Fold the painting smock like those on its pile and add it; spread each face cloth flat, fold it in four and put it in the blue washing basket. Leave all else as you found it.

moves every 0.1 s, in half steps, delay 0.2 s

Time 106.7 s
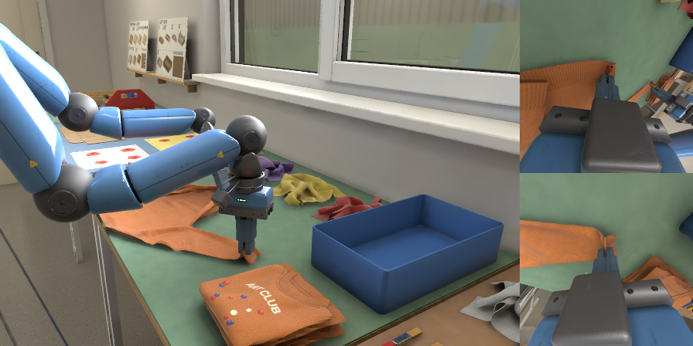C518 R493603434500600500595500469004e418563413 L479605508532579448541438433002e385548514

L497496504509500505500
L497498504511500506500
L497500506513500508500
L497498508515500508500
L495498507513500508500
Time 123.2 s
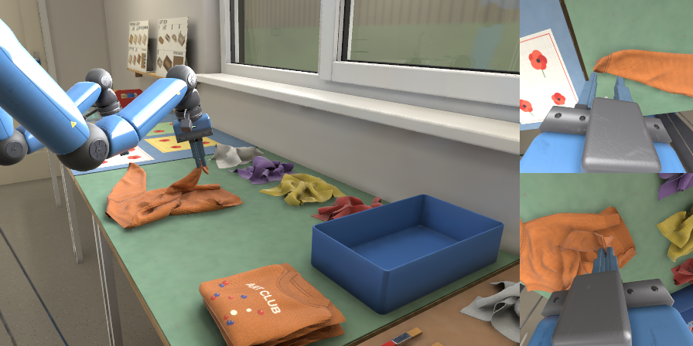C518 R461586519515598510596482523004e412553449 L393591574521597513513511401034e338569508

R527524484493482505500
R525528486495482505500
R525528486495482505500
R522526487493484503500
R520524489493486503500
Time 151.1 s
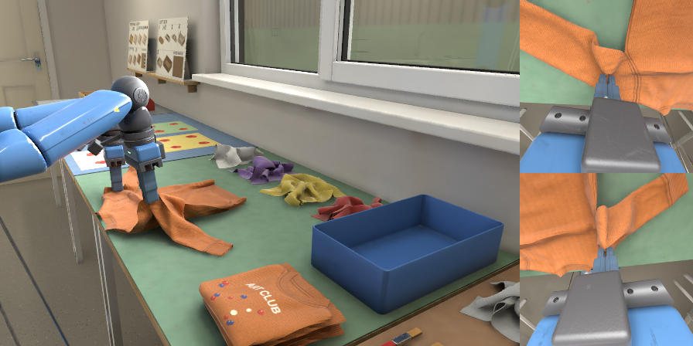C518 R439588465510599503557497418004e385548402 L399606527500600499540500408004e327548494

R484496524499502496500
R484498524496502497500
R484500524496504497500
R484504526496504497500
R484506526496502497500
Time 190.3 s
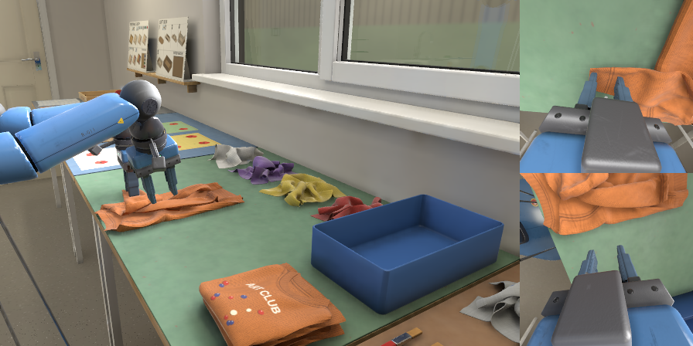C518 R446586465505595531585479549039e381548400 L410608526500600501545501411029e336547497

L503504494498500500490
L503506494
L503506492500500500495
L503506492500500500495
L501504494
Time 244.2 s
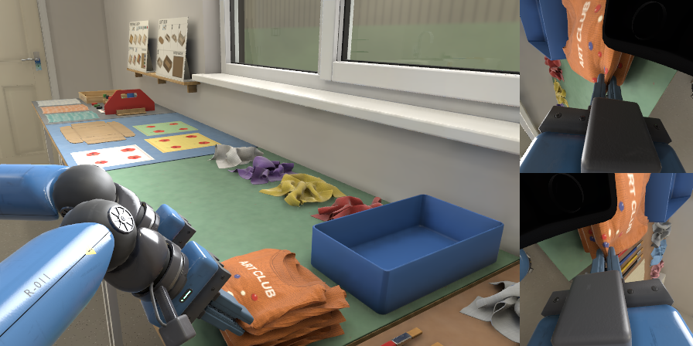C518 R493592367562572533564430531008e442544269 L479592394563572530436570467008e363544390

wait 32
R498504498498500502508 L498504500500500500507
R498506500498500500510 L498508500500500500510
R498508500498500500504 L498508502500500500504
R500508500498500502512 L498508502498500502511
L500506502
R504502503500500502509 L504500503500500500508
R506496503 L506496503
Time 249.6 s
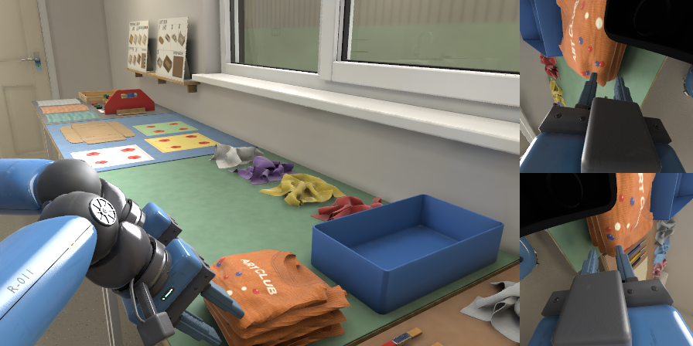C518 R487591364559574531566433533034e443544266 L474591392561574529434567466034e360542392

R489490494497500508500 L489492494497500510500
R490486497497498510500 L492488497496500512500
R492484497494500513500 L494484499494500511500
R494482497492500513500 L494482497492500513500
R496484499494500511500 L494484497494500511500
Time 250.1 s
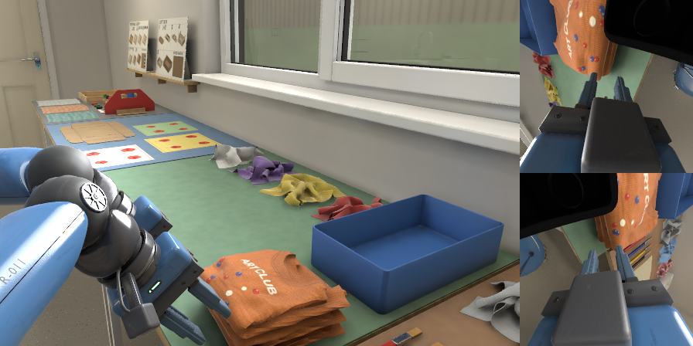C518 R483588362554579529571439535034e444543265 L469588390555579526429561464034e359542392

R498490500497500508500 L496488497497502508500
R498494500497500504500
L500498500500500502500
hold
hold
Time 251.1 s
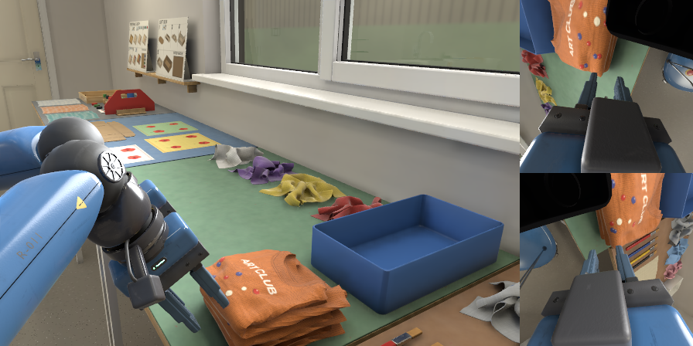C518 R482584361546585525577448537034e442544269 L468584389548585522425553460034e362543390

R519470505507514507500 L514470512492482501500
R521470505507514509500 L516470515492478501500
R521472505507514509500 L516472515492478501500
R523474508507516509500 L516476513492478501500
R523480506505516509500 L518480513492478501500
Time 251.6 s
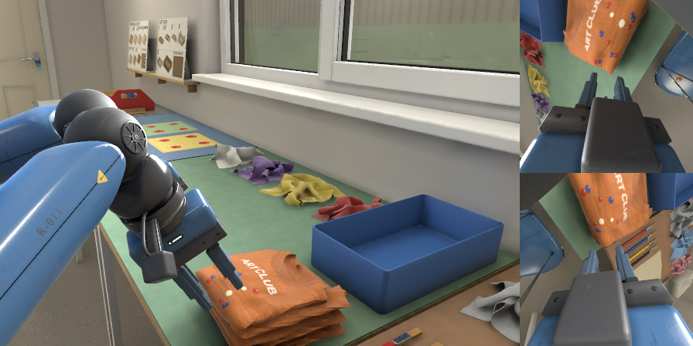C518 R487577362542587525584452525034e441545273 L472576392543587524433549444034e369545388

R523484506505516509500 L522486514492480501500
R525486508505516507500 L524490514492480501500
R531486511505518507500 L528490514490478500500
R535486511505520509500 L532492515490476500500
R539488512504522511500 L536492518490474500500
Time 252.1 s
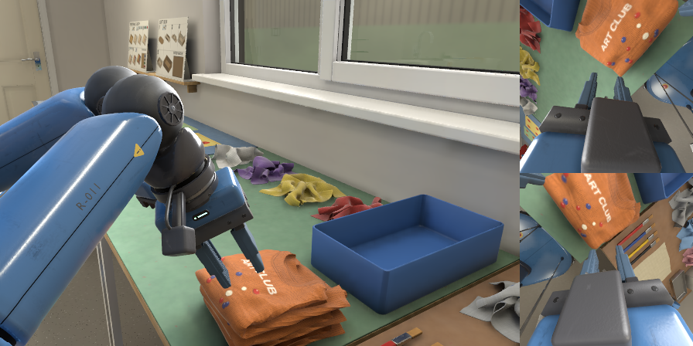C518 R493571364539589524590458510034e441547282 L476572396538589525444544429034e380547386

R541488512502524510500 L538492518490472502500
R542488515502526510500 L541492521490472502500
R546488517504526511497 L545492521490470502497
R548488515504528511500 L547492521488470502500
R550488516504528511500 L549492522488470500500
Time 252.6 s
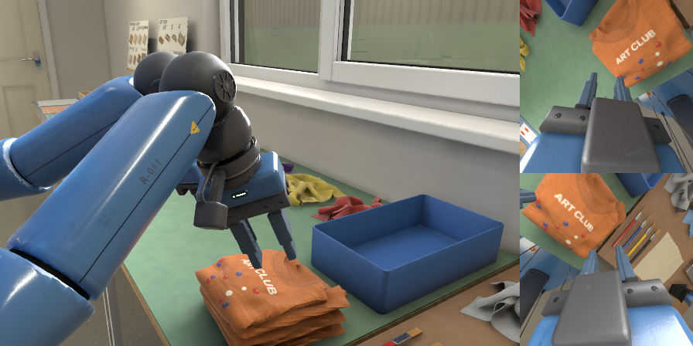C518 R504568368534592519594468487034e447548295 L487569401530592524466534413034e397548385

R550490518504528511500 L549494522488470500500
R550490518502530510500 L551494522488470502500
R552488518502530510500 L551492522488470502500
R552490520504528511500 L551492522488470502500
R550490518504528511500 L551494522490470502500
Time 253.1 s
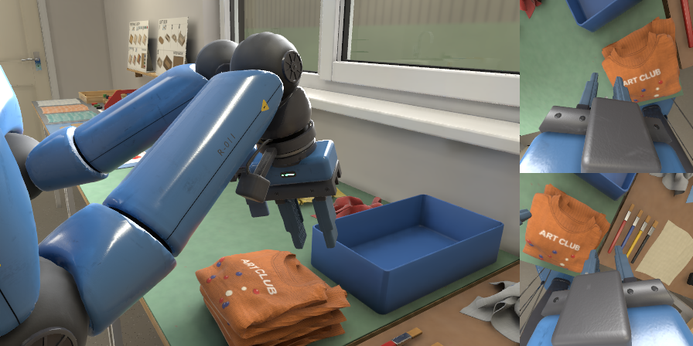C518 R518565373529595514589479461031e458546308 L501568407522595521493523403031e416544388

R550490518502528510500 L552494520490470500500
R548490517502526510500 L550494520488472500500
R546492515503526509500 L546496519490474500500
R544492515503524509500 L544496519490474500500
R542492515503522509500 L544494519490476500500
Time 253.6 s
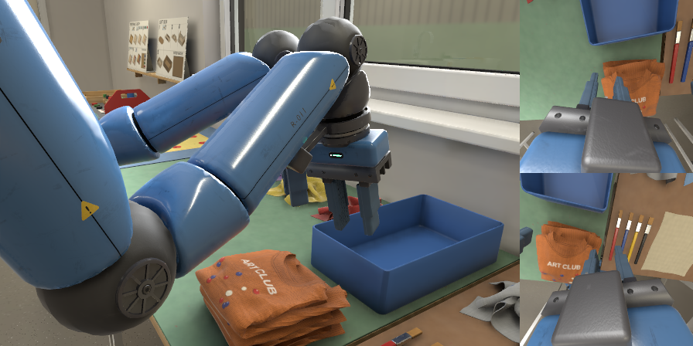C518 R532562378522597510577489437031e471541319 L515566413515598515521512403031e433537392

R540492514503522509500 L540494516492478501500
R536494514503520509497 L536496514492480501497
R530494513503518507500 L532496513494482501500
R527496510501516504500 L528496512494484501500
R523496508501512504500 L523498510494488499500
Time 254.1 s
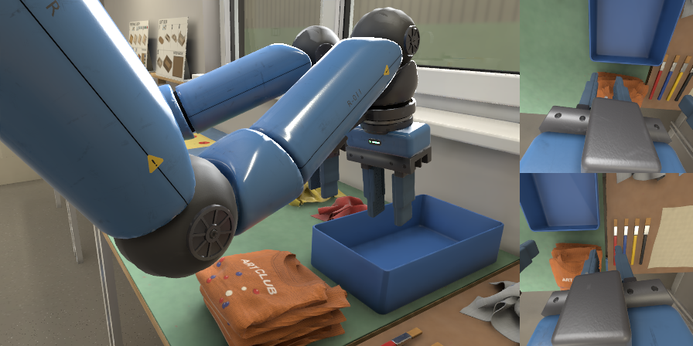C518 R544561382515599508562497422031e482534327 L527565418510599509542504409031e445528397

R517496505501510504500 L517498507496490499500
R512496504 L511498506498492500500
R508498503500504500500 L510496503498496500500
hold
hold
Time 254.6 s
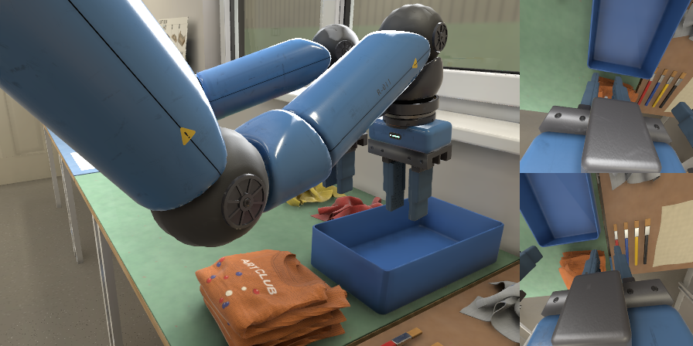C518 R550560384512599507554500416028e487530330 L533565421509599506552500415028e452522400

hold
B501503500
B505510500
B511521500
B517531500
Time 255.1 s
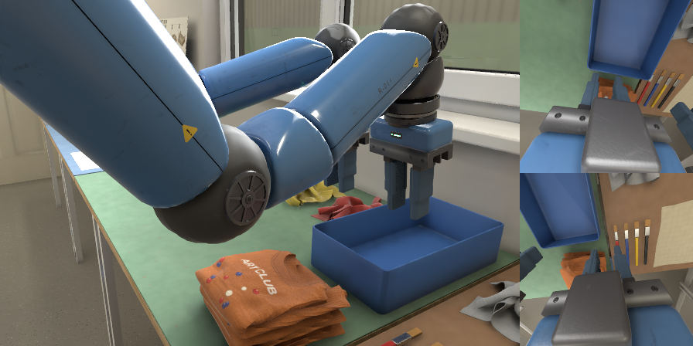C518 R550560385512599508553500415028e487529330 L534564421509599505553500415028e452522400

B522540500
B526547500
B528552500
B529553500
B528552500
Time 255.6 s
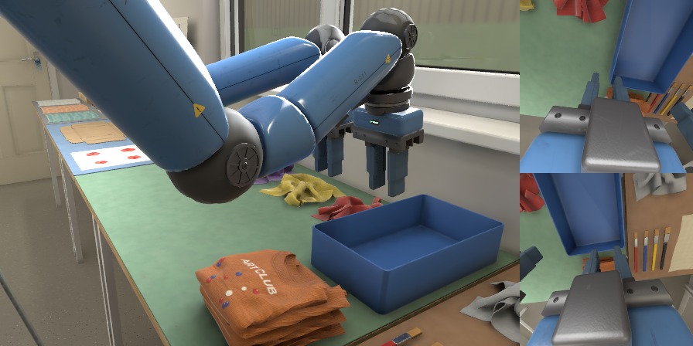C518 R549560405512599508553500415028e486529351 L533565442509599505553500415028e451522421

B527550499
B524545499
B521538500
B516530501
B511520500
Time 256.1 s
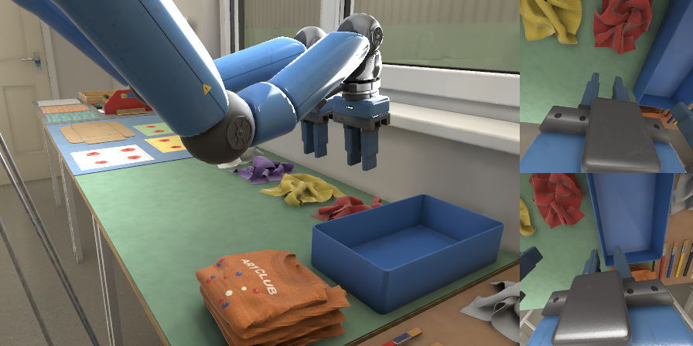C518 R547560440512599507552500415028e484529383 L531565477509599505553499415028e449522453

B505509500
L499496492
hold
hold
hold
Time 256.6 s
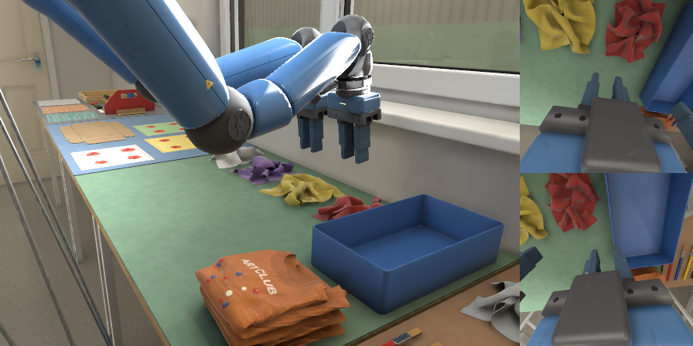C518 R547560448512599507553500415028e484529394 L530565485509599505553499415028e448522464

hold
hold
hold
hold
hold
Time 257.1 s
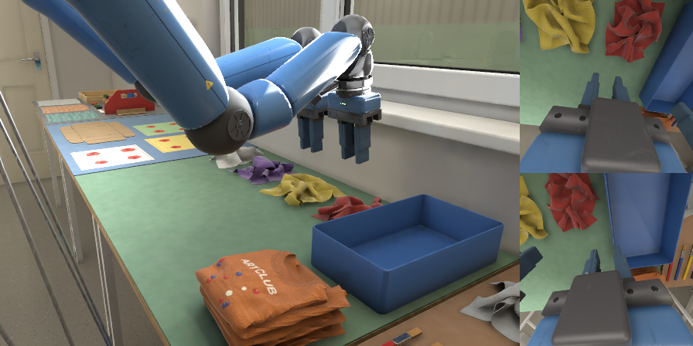C518 R547560448512599507553500415028e484529394 L530565485509599505553500415028e448522464

hold
R500506502 L500506502
R500518502e500518500 L500520502e500518500
R500534500e500536500 L498534500e500536500
R500546500e498544498 L500546500e498544500
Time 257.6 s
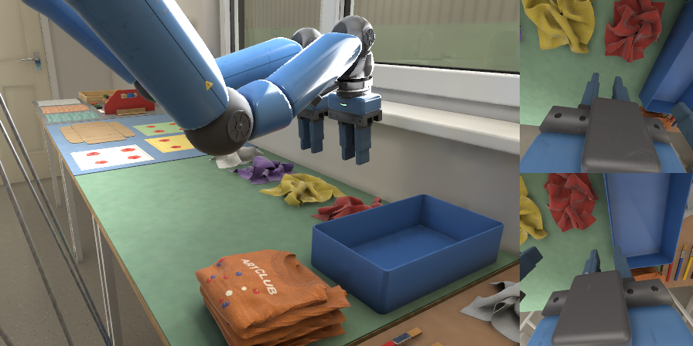C518 R547561448512599507553500415028e484529394 L530566485509599505553500415028e448522464

R500548500e498542498 L502546500e500542500
R500544500e498542500 L500542500e500542500
R500540500e500542500 L498542500e500542500
R498538500e500542500 L498540500e500542500
R498538500e500542500 L500538500e500540500
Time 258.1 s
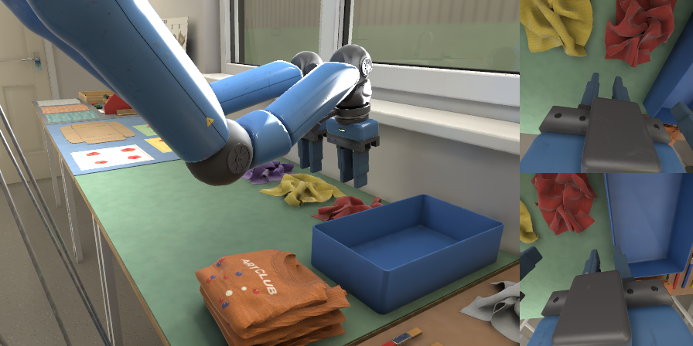C518 R547574448512599507553500415028e484540394 L530578485509599505553500415028e448533464

R500530500e502540502 L500530500e502540500
R500516500e504526503 L500516498e502526500
hold
hold
L498498500
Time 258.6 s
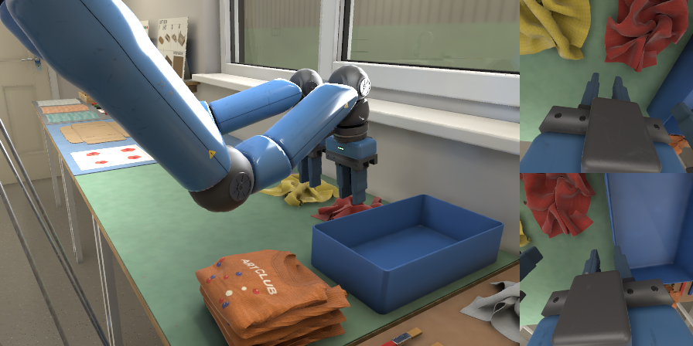C518 R547581448512599507553500415028e484551394 L530586485509599505553500415028e448543464

hold
hold
L500502500500502500500
R500500500500498500500 L500502500500504500500
R500500500500494500500 L498502500500508500500
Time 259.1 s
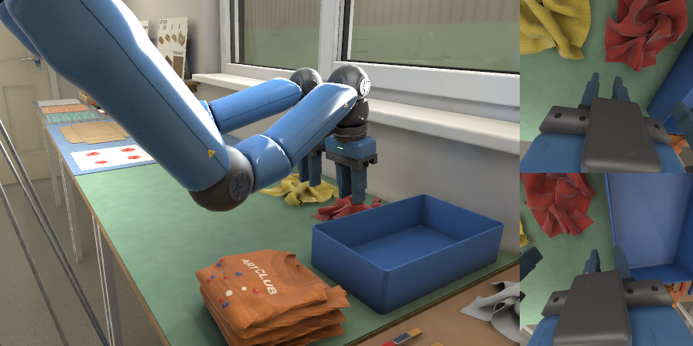C518 R547581448512599507553500415028e484551394 L530586485509599505553500415028e449543464

R500500500500492500500 L496502497500512500500
R500500500498490500500 L496504497500516500500
R502500500498486500500 L498508498502520500500
R502502502498484500500 L496508497502524502500
R502502502498482500500 L496508497502528502500
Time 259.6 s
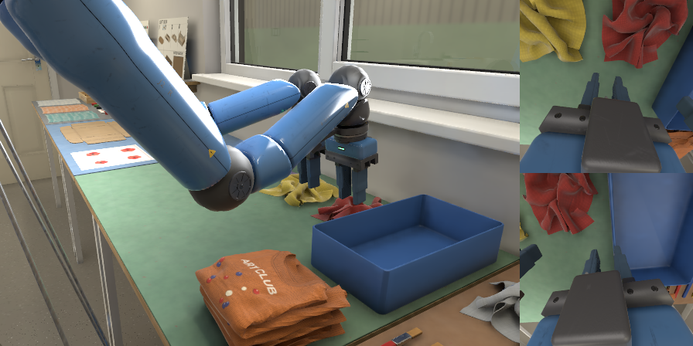C518 R547581448511599507559499419028e484551394 L530587484510599504543500410028e448544464

R502500502498478500500 L496510497500532500500
R502502502498476498500 L495512495500534500500
R500504502498476498500 L495510495502534500500
R500504502498474500500 L497510495502536500500
R501502504498472500500 L497512495502538502500
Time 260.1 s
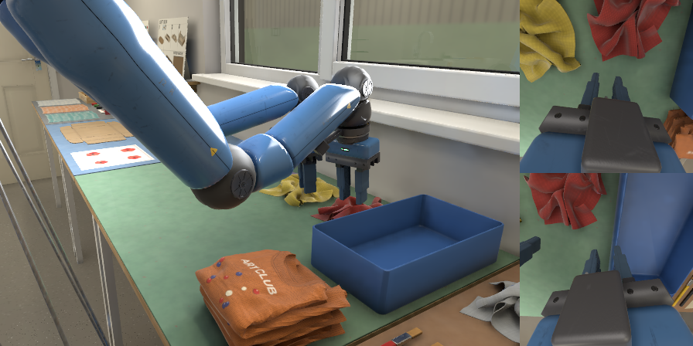C518 R548582449511599508574497433028e485550394 L529590484509600503515501401028e447545464

R503502505496470499500 L496514497502538502500
R501502504496468499500 L497514495500538500500
R501502504496468499500 L495514495500538500500
R501502504498468500500 L494514497502538502500
R501502504498466500500 L496514497502538502500
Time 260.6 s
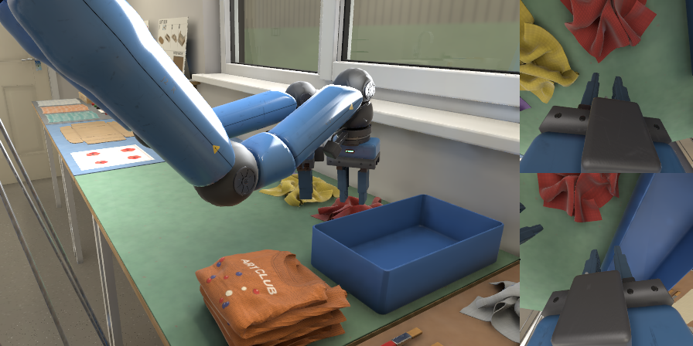C518 R548583450509599508590495456028e486549395 L528593482509600500478502402028e446546463

R502504502496466499500 L497512495502536500500
R504504503496466497500 L497514495502534500500
R503504505496464497500 L497514495500532502500
R501504504496464499500 L496514497500530502500
R501502504496464499500 L498514498502528500500
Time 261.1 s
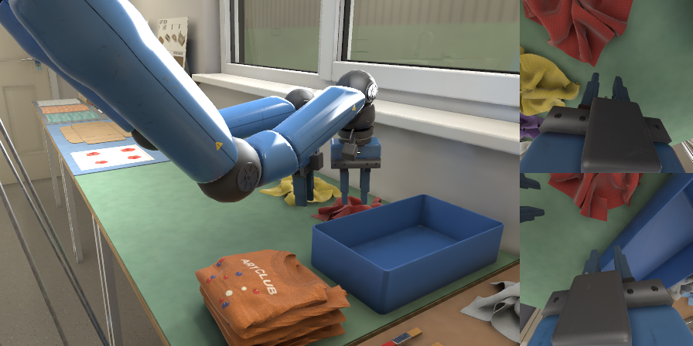C518 R549584451508599507599493488028e487548396 L527598481507600499446503416028e445546463

R501502504498464500500 L498514498502524500500
R501502504498466500500 L498512498500520500500
R503504505496466499500 L498512498500516502500
R503504505496466497500 L500514498500514502500
R501504504496468499500 L502514500500512502500
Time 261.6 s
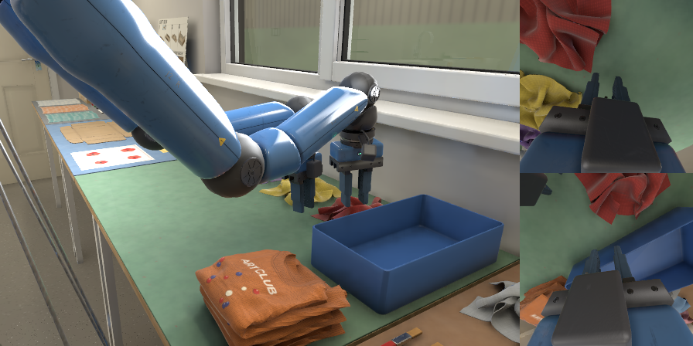C518 R549585452506600506597493523028e488546397 L526601481506600498428503431028e445546463

R500502502498468500500 L504516503498510502500
R502502502498468500500 L508516503498508502500
R502502502496470499500 L508514503500506502500
R501502504496472497500 L507510505500506502500
R501502504498474498500 L509506505
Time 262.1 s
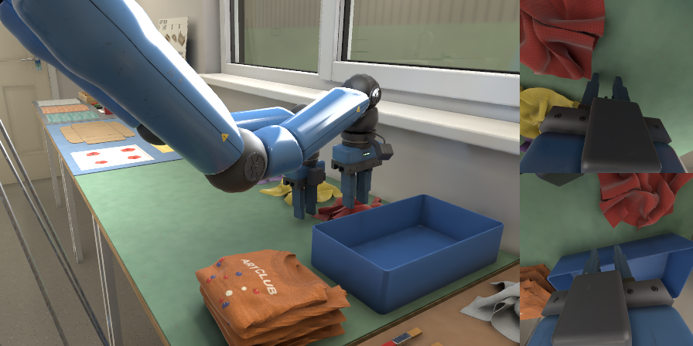C518 R550586453505600505585494552028e489545398 L527606481504600496421500439028e447544464

R501502504498476500500 L513500508
R502502502498478500500 L515500508
R500502502498480500500 L519500511
R500502502498482500500 L519500511
R502500502498484500500 L520500513
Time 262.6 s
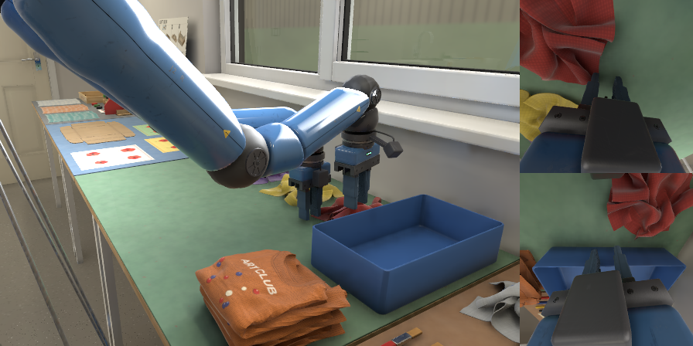C518 R551587454505600504571494571028e490544400 L531607483503600495420500440028e452539466

R502500502500486500500 L518500513
R500500500500488500500 L515498510
R500500500498492500500 L511498508
L509498505
R500498500500498500500
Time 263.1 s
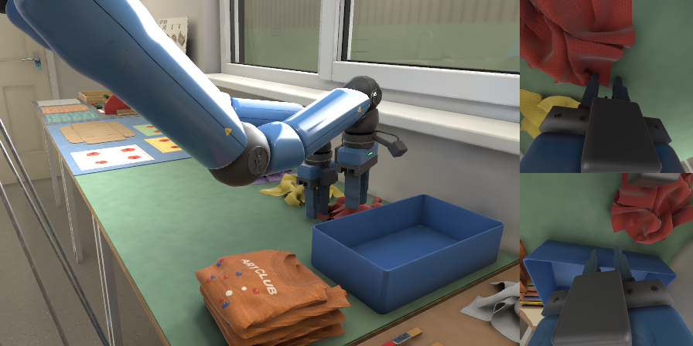C518 R551587455504600503560495580028e490543400 L536607486503600495420500440028e459530469

hold
hold
hold
L500500500
L502500502502500498500
L504500503505500497500
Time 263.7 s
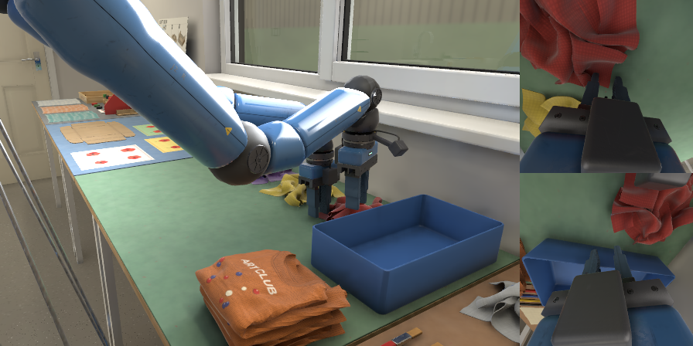C518 R551587455504600503559495581028e490543400 L537607487503600496420500440028e461527469

L504500503505500497500
L504500503
L502500500502500498500
L502500500
L500500500
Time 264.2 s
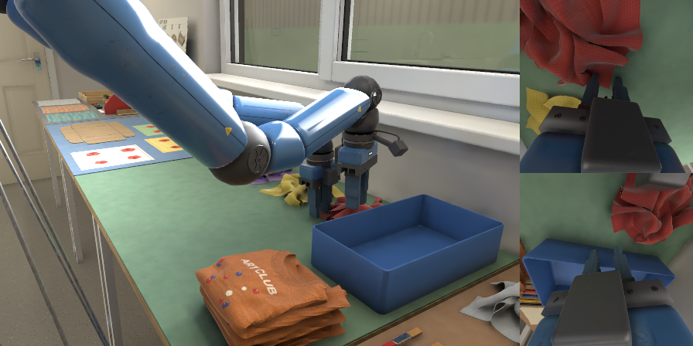C518 R551587455504600503559495581028e490543400 L537608488505600498420503440028e460528469

hold
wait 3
L500500500
L500504500
L500506500
L500504500
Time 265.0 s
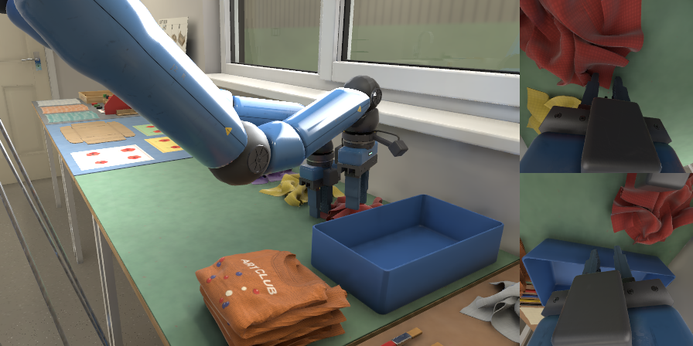C518 R551587455504600503559495581028e490543400 L538608488505600499420504440028e460528469

L500506500500500500493
hold
hold
L500504500
L498504500500500500494
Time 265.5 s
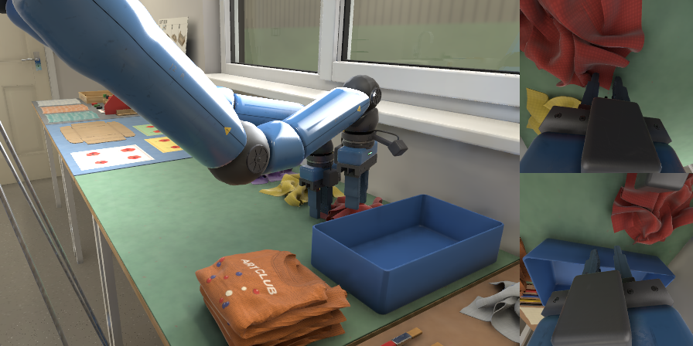C518 R551587455504600503559495581028e490543400 L538608488505600499420504440021e461527469

hold
hold
L498506500
L498506500500500500495
hold
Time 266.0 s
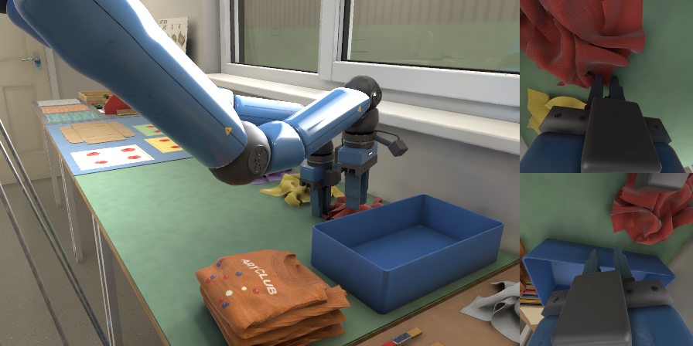C518 R551587455504600503559495581028e490543400 L538608488506600499420504440015e461527469

hold
hold
L496506497498500502497
hold
hold
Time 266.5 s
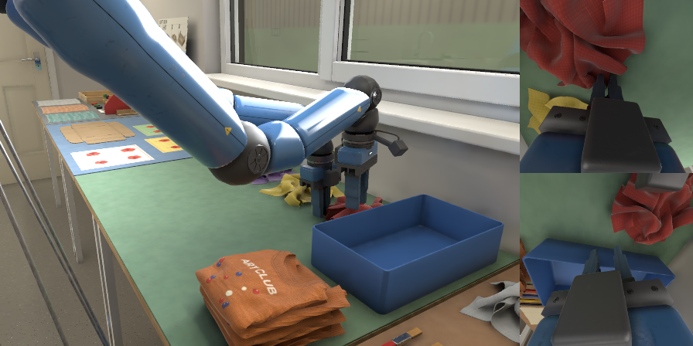C518 R551587455504600503559495581028e490543400 L538608488506600500420505440010e460527469

hold
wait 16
L498508500
hold
L496506499
hold
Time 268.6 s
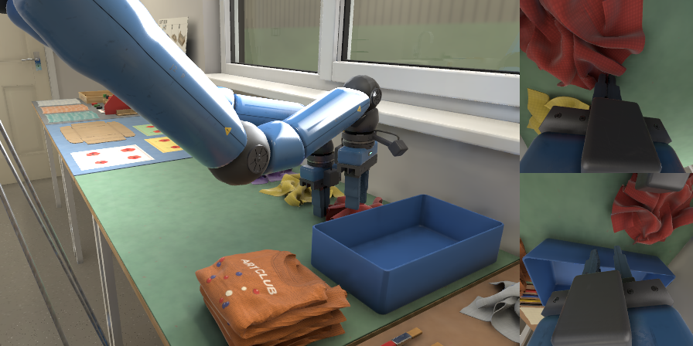C518 R551587455504600503559495581028e490543400 L538608488506600499420504440006e461526469

L498506500500500500495
hold
hold
hold
hold
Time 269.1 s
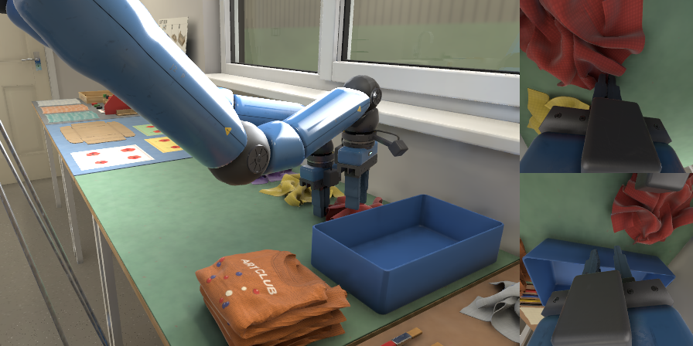C518 R551587455504600503559495581028e490543400 L538608488506600499420504440006e461527469

hold
hold
hold
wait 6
R501504504 L496502499
R501506508500498500500 L494498501
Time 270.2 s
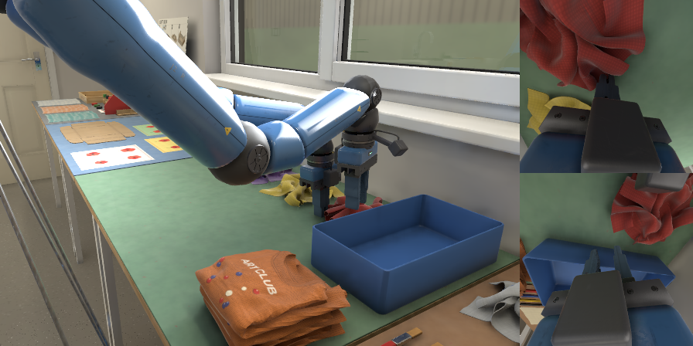C518 R551587455504600503559495581028e490543400 L538608488506600499420504440002e461527469

R502510512 L494494501
R502512514500496502500 L494490501
R501516518498494502500 L491488503
R503518521498494502500 L487488504500500498500
R505518521 L483490507503502496500
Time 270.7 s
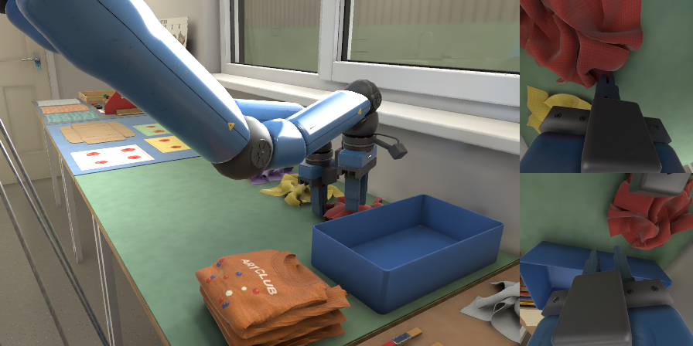C518 R551590458503600502557496582028e491541402 L537607488506600499420504440002e458531468

R503518519500496502500 L478492509503504494500
R502518514 L476492509503504494500
R502518512500498500500 L476492511503504494500
R501518508 L478492511503504494500
R501516506 L481494507503502494500
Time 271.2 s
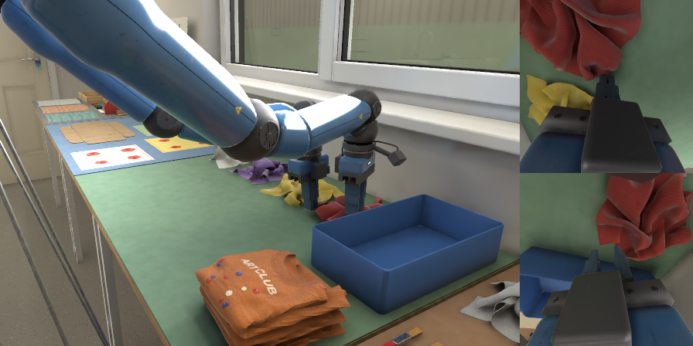C518 R552595463502600501554498584028e494536406 L531604490510599501419509442002e450541467

R501516504 L485496506501502496500
R501518504 L491498505501502496500
R499520504
R499518504500500498500
R500514502
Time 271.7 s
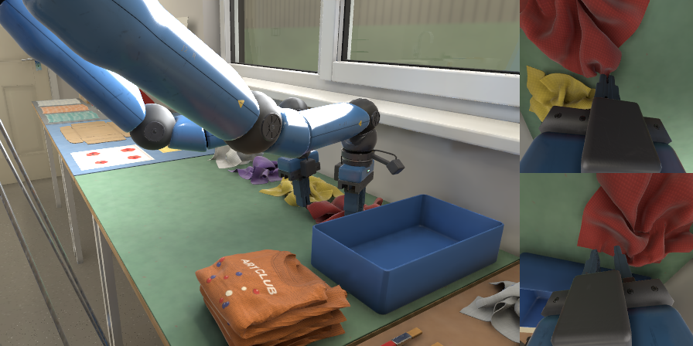C518 R553601464502600501554498584028e495533408 L527603492515599502418513444002e443547467

R500512500
R502508500 L498498500
R502504502
R500502500
hold
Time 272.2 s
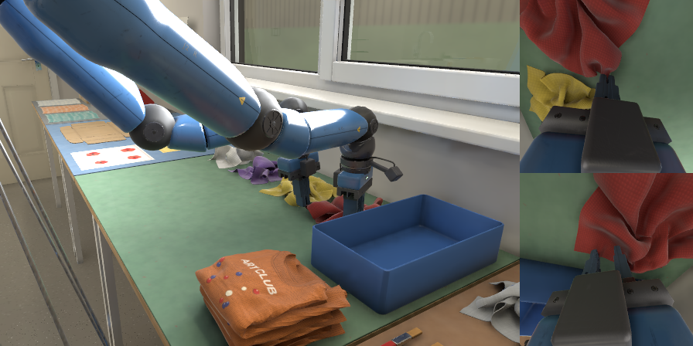C518 R553604465502600501554498584028e495532409 L527603492515599502418513444002e443547467

hold
hold
R496498497500506500500
R493494495500512500500
R489492490500518500500
R486490488502522502500
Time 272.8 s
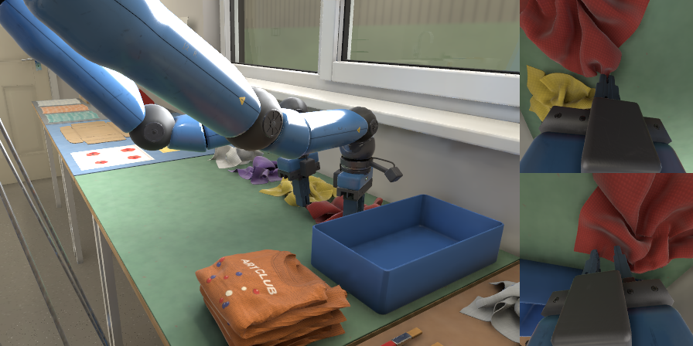C518 R553604465502600501555498583028e495532409 L527603492515599502418513444002e443548467

R484490487502524502500
R486494488500524502500
R487500490500522500500
R487504490500518500500 L500500500
R485506490500518500500
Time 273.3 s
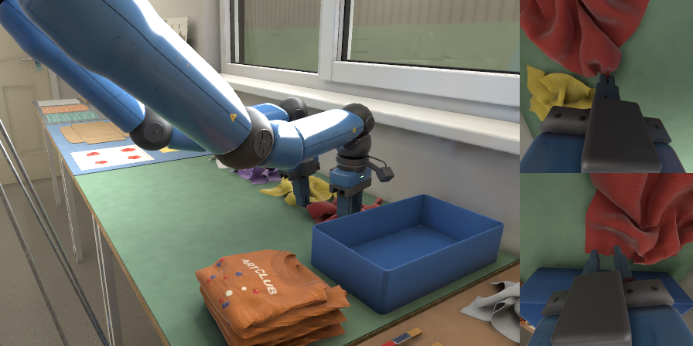C518 R549602462502600501571498570028e491539405 L527603492515599502418513444002e443548467

R487508490500518500500
R489510490500516500500
R489510492500512500500
R491508495500508500500
R494506497500506500500
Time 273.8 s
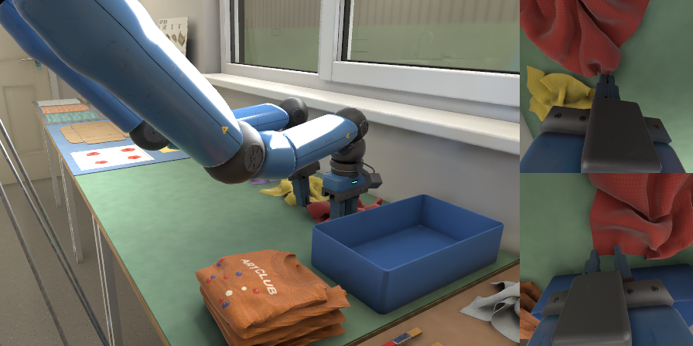C518 R546604459502600501582498557028e488543402 L527603492515599502418513444002e443548467

hold
hold
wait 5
R500500500
R500504500
R498506500
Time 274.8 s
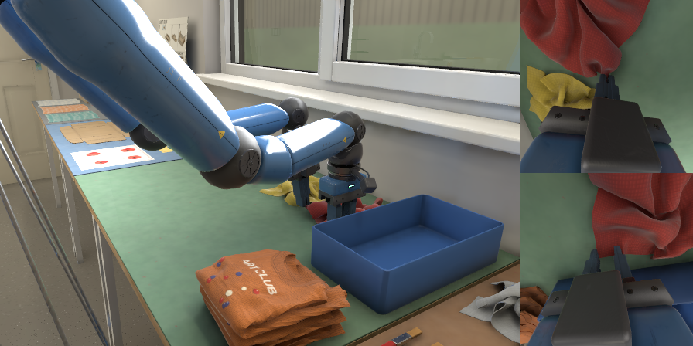C518 R544605459502600501585498553028e487545401 L527603492515599502418513444002e443548467

R498506500
R498506498
R500506498
hold
hold
